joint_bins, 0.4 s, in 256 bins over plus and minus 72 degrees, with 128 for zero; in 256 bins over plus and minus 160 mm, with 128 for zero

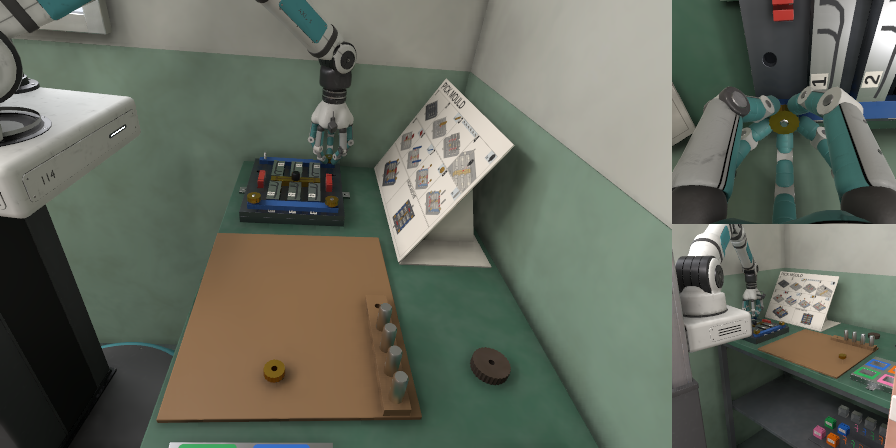R joints -44 55 73 0 52 -87, 531 456 56, 0 0 -100, -65 76 0, 24, tips 0 -20 146, 19 -7 146, 12 16 146, -11 17 146, -19 -6 145. Torso joints 707. Base. Camera 601 -517 502, -3 83 -56, 99 9 8

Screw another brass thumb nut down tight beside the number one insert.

128 128 128 128 128 192 14 128 132 125 124 130 124 124 124 124 130 123 124 134 129 124 128 128 128 128
